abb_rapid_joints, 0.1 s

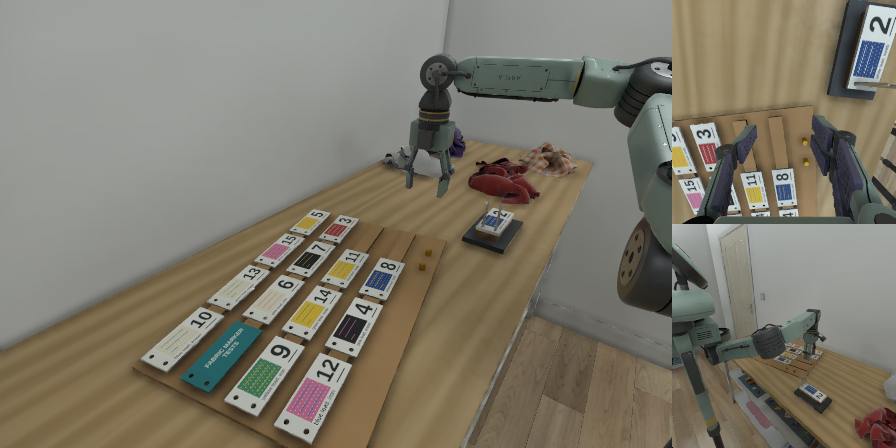R joints 78 111 -86 99 -68 91 101, 675 -219 143, -1 0 -100, -98 -18 1, 68. Torso joints 619. Base. Camera 296 501 479, 59 -64 -49, -73 -68 0
MoveAbsJ [78.0,111.3,-85.9,98.5,-68.3,91.2,100.9], vmax, fine, tool0;
g_MoveTo 68.3;
Set_torso [619.0];
Set_base [0.0,0.0,0.0];

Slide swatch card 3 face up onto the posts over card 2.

MoveAbsJ [70.4,109.8,-88.6,95.7,-70.5,89.4,103.4], vmax, fine, tool0;
